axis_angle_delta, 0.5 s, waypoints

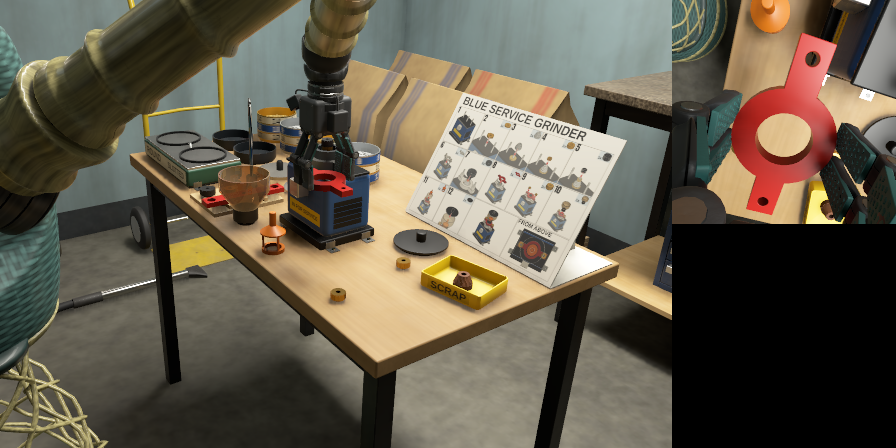R 625 -213 187, 0 0 -100, 99 -14 0, 78. Base. Camera -153 -1059 611, 63 66 -41, 73 -68 2

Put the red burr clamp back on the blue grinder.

position: 7.4 7.5 8.0; rotation: -0.17 -0.41 -0.90 0.3; gripper: 7.4
base: 0.0 0.0 0.0
